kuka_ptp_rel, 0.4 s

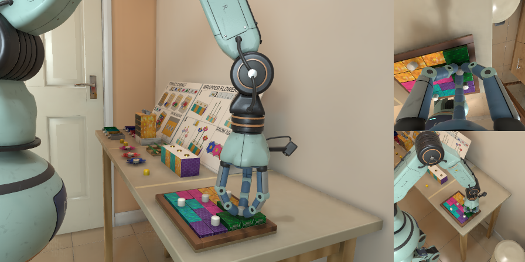R joints 25 32 116 8 25 101, 382 -189 45, 0 0 -100, -68 -73 0, 9, tips 0 -11 146, 11 6 146, -12 7 146. Torso joints 280. Base. Camera 82 -620 285, 41 89 -18, 91 -41 4

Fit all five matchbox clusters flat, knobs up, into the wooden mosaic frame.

PTP_REL {A1 -0.03, A2 1.16, A3 -0.15, A4 0.29, A5 -1.00, A6 -0.29}
GRIP(0.0)
SET_thumb({thumb_x 0.0, thumb_y -13.0, thumb_z 8.0})
SET_index({index_x 16.4, index_y 9.1, index_z 12.5})
SET_middle({middle_x -16.4, middle_y 8.5, middle_z 12.8})
